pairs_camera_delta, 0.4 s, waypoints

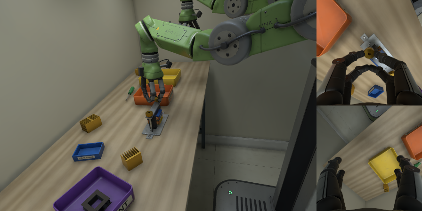R 162 -352 1018, 11 87 48, -77 38 -51, 126, tips 18 -74 147, 18 74 147, -18 74 147, -18 -74 147. L -20 -27 752, 5 89 46, 50 38 -78, 18, tips 19 17 146, 18 -17 146, -18 -6 142, -18 6 142. Base. Camera 435, -11 -87 -49

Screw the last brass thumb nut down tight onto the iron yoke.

R: position x=+0 y=+0 z=+1 middle middle_x=+0 middle_y=+0 middle_z=+0 | L: position x=-2 y=-7 z=+16 rotation rx=+5.3 ry=+46.1 rz=+25.8 grip=-14 thumb thumb_x=+0 thumb_y=-16 thumb_z=-7 index index_x=+0 index_y=+23 index_z=-10 middle middle_x=+0 middle_y=+10 middle_z=-6 ring ring_x=+0 ring_y=-11 ring_z=-5 | base forward=+0 left=+0 turn_left=+0.0
